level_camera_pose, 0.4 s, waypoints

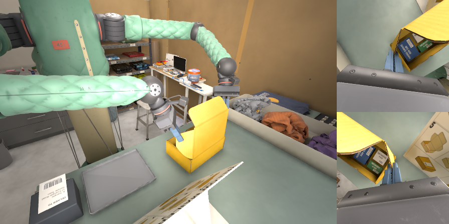R 43 375 443, 49 87 -8, -8 -5 -100, 2. L 266 376 627, -2 87 -49, -99 4 12, 2. Base. Camera 560, 0 51 86, 100 0 0
R511594361549587492492495400002 L566594407498587451401504512002 B500500500

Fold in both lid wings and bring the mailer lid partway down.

R511595365547585478464496407000 L562595407512585450402504483000
